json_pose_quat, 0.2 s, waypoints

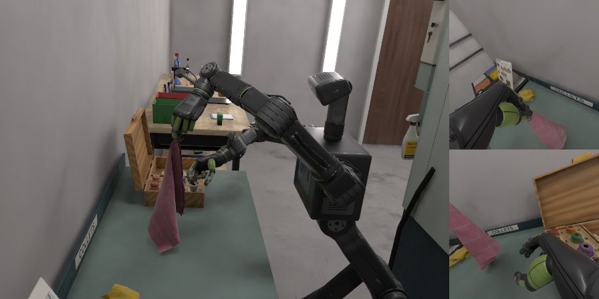R 467 -89 150, 21 79 -57, 97 -24 3, 38, tips 15 20 124, 24 74 126, 6 74 125, -10 41 66, -22 39 59. L 545 98 386, 22 -2 -98, -44 -89 -9, 0, tips 14 -40 126, 23 -44 124, 7 -53 128, -11 -43 56, -22 -41 51. Base. Camera 484 1286 792, -7 -93 -35, -100 5 7
{"right": {"position": [0.467, -0.089, 0.150], "rotation": [0.276, -0.693, -0.553, -0.372], "gripper": 0.038, "thumb": [0.015, 0.020, 0.124], "index": [0.024, 0.074, 0.126], "middle": [0.006, 0.074, 0.125], "ring": [-0.010, 0.041, 0.066], "little": [-0.022, 0.039, 0.059]}, "left": {"position": [0.545, 0.098, 0.386], "rotation": [0.018, -0.967, 0.230, -0.110], "gripper": 0.000, "thumb": [0.014, -0.040, 0.126], "index": [0.023, -0.044, 0.124], "middle": [0.007, -0.053, 0.128], "ring": [-0.011, -0.043, 0.056], "little": [-0.022, -0.041, 0.051]}, "base": [0.000, 0.000, 0.000]}

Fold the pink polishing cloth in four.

{"right": {"thumb": [0.015, 0.021, 0.124], "ring": [-0.010, 0.041, 0.065], "little": [-0.022, 0.039, 0.060]}, "left": {"thumb": [0.019, -0.080, 0.107], "index": [0.019, -0.033, 0.117], "middle": [0.004, -0.032, 0.116], "little": [-0.022, -0.041, 0.050]}}
